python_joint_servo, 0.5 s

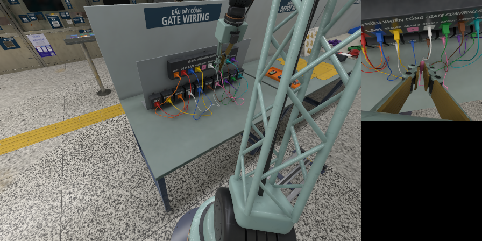R joints 36 20 101 5 48 -25, 654 -428 280, 19 -6 -98, -24 -97 1, 10. Torso joints 18. Base. Head -29 44. Camera 52 170 631, 62 -35 -70, -48 -88 0
arm.servo_j([0.630, 0.355, 1.766, 0.087, 0.834, -0.440])
arm.gripper.move(0.010)
torso.move(0.018)
base.move(0.000, 0.000, 0.000)
head.move(-0.505, 0.776)

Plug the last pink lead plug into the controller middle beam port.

arm.servo_j([0.591, 0.448, 1.663, 0.157, 0.864, -0.710])
arm.gripper.move(0.000)
